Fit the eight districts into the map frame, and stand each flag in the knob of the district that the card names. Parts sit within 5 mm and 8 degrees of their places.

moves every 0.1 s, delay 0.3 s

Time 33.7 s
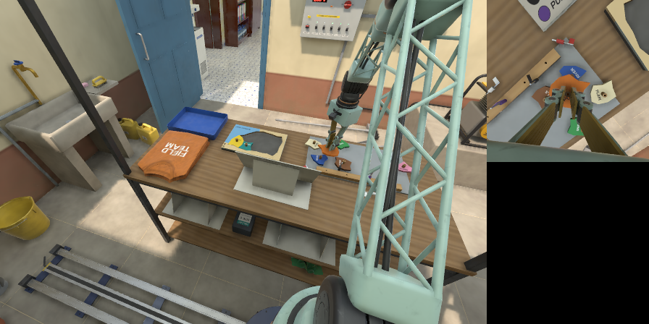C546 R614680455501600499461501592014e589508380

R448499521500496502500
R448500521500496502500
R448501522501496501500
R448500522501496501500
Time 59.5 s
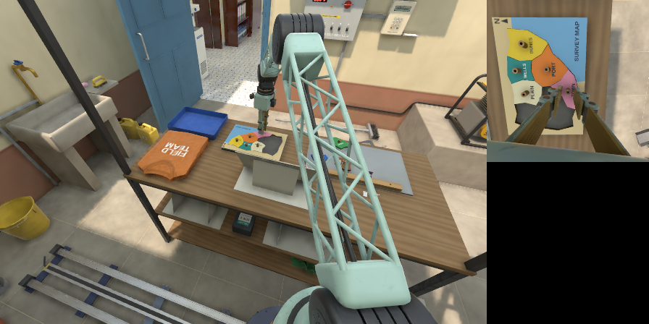C546 R532690506500600501546499589032e537544406

R537493475498465500500
R537495474498464499500
R537496475498464499500
R536498475498465499500
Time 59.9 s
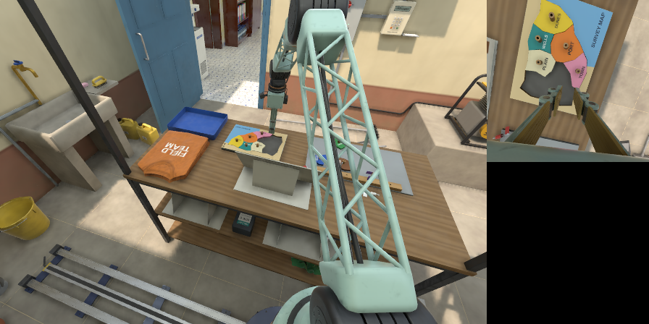C546 R546683496500600501514499599032e545529400

R537498475499465499500
R537499475499464499500
R537499475498464499500
R536500475498465499500
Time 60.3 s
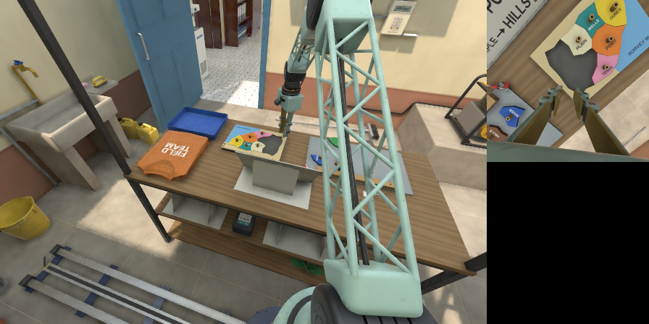C546 R561681485500600501463499593032e554521395

R537502475498465499500
R537502475499465499500
R537504474499465500500
R536504474499464499500
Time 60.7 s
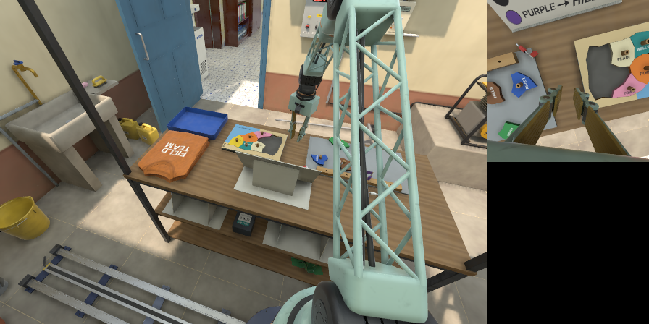C546 R575681476500600501425499566032e563514391

R537506475499464499500
R537508475499466499500
R536511476499474499500
R532513479499484499500
